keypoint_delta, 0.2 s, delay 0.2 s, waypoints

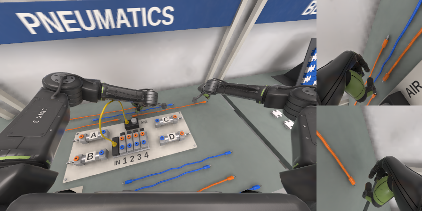R 330 522 522, 56 82 12, -33 9 94, 4, tips 18 33 105, 18 60 107, 6 44 74, -10 40 66, -21 39 59. L -144 522 406, -54 83 -13, 14 -6 -99, 6, tips 17 -32 106, 18 -62 108, 6 -43 74, -10 -40 66, -21 -39 60. Base. Head 0 50. Camera 1441, 0 77 64, 100 0 0

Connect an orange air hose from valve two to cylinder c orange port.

R499513499503499496501499505t500498501i499503501m500500501r500500500l500500501 L500513500500500496499500505t500501500i500499500m500500500r500500501l500500500 B500500500
